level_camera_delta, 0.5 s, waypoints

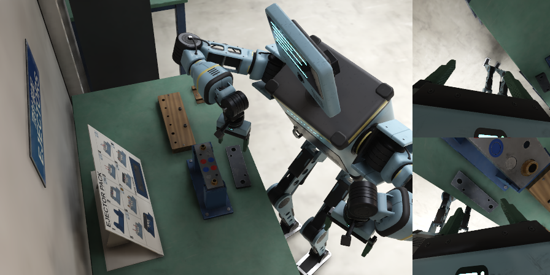R 76 1364 1093, 0 100 0, -91 0 42, 84. L 374 1232 642, 1 100 0, -74 0 67, 110. Base. Camera 1510, -1 77 64, 100 1 0

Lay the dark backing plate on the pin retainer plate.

R525568503500428499500 L500500500 B500500500
